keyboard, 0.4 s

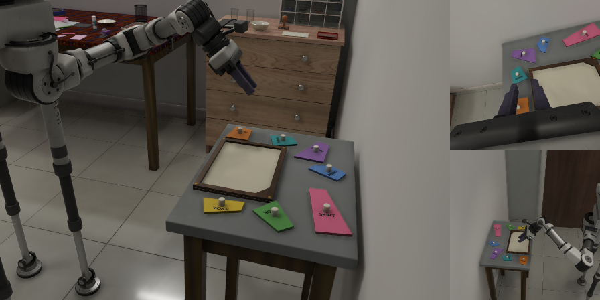R 76 336 961, 66 74 -12, -21 2 -98, 28. Base. Camera 1262, 2 48 88, 100 -3 0

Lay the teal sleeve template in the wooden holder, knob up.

> d29 f6 w33 k2 l2
